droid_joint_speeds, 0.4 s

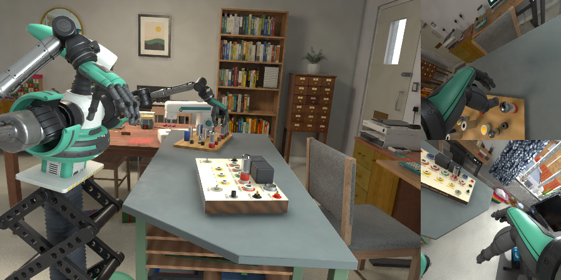R joints 131 91 -65 127 -79 104 -142, 341 -327 290, 1 0 -100, 100 0 1, 96, tips 15 -12 123, 21 106 124, 4 106 125, -13 107 122, -28 104 102. L joints 102 88 -75 102 71 -77 39, 514 489 135, 0 -1 -100, -91 -42 0, 24, tips 15 -28 125, 23 -66 126, 6 -66 125, -10 -40 66, -22 -39 60. Torso joints 196. Base. Camera 684 -1038 433, -13 96 -24, 99 15 5

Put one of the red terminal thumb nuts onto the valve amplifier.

[0.00, 0.00, 0.00, 0.00, 0.00, 0.00, 0.00, 0.00, 0.000, 0.000, 0.000, 0.000, 0.000, 0.000, 0.000, 0.000, 0.000, 0.000, 0.000, 0.000, 0.000, 0.000, 0.000, -0.26, 0.22, -0.17, -0.10, 0.03, 0.51, -0.17, 0.75, 0.000, 0.000, 0.000, 0.000, 0.000, 0.000, 0.000, 0.000, 0.000, 0.000, 0.000, 0.000, 0.000, 0.000, 0.000, 0.000, 0.000, 0.000, 0.000]
